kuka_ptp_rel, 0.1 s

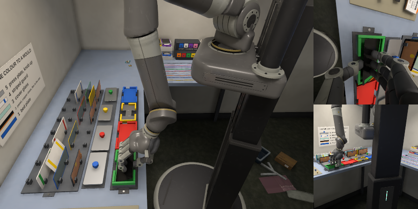R joints -50 64 9 129 43 -45 12, 319 319 42, 37 16 -92, 85 35 40, 16, tips 0 -16 172, 30 23 178, 0 23 178, -30 23 178. Torso joints 990. Base. Camera 82 784 712, 24 -77 -59, -95 -32 4

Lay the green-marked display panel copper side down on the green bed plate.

PTP_REL {A1 0.02, A2 -0.95, A3 0.05, A4 0.59, A5 0.08, A6 0.63, A7 -0.28}
GRIP(34.9)
SET_thumb({thumb_x 0.0, thumb_y -2.3, thumb_z 0.1})
